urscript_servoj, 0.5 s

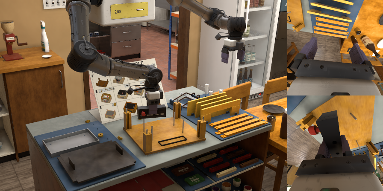R joints 54 23 -101 98 52 -73 15, 379 -48 170, 0 0 -100, -94 34 0, 32. L joints 6 61 -12 116 62 -98 29, 386 426 346, 0 0 -100, 0 100 0, 94. Torso joints 652. Base. Camera 1614 -820 846, -80 47 -38, 51 86 0
servoj([0.9510, 0.3934, -1.7679, 1.7156, 0.9080, -1.2711, 0.2635]) # right
rq_move(168) # right
servoj([0.1024, 1.0681, -0.2104, 2.0331, 1.0804, -1.7122, 0.5074]) # left
rq_move(0) # left
set_torso([0.652])
set_base([0.000, 0.000, 0.0000])

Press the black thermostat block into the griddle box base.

servoj([0.9384, 0.1269, -1.7907, 1.2178, 1.0269, -1.1169, -0.1540]) # right
rq_move(255) # right
servoj([0.1000, 1.0683, -0.2093, 2.0332, 1.0811, -1.7105, 0.5071]) # left
